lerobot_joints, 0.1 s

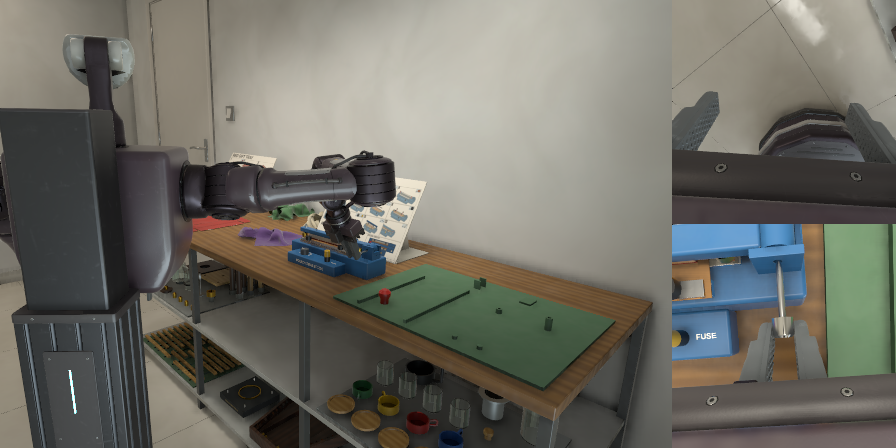R joints 65 105 -64 122 -76 -20 155, 381 -528 848, 31 -35 -88, -74 -67 1, 16. L joints 23 -5 7 77 -37 -102 33, 553 185 649, 0 0 -100, 0 -100 0, 110. Torso joints 581. Base. Camera -858 -391 1237, 97 -7 -23, -6 -100 2
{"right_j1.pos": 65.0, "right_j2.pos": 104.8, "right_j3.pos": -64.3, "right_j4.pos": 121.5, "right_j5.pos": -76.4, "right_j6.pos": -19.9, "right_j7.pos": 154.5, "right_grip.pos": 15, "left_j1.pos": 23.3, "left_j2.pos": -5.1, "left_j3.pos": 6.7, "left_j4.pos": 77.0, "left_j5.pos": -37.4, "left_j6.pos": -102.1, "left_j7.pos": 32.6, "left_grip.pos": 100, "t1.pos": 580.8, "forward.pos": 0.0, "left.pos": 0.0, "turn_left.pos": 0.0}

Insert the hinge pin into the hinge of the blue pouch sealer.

{"right_j1.pos": 64.6, "right_j2.pos": 103.5, "right_j3.pos": -64.2, "right_j4.pos": 118.0, "right_j5.pos": -75.3, "right_j6.pos": -20.4, "right_j7.pos": 152.2, "right_grip.pos": 0, "left_j1.pos": 23.6, "left_j2.pos": -4.9, "left_j3.pos": 6.4, "left_j4.pos": 76.5, "left_j5.pos": -37.2, "left_j6.pos": -102.0, "left_j7.pos": 32.7, "left_grip.pos": 100, "t1.pos": 580.8, "forward.pos": -0.2, "left.pos": 0.2, "turn_left.pos": 0.0}
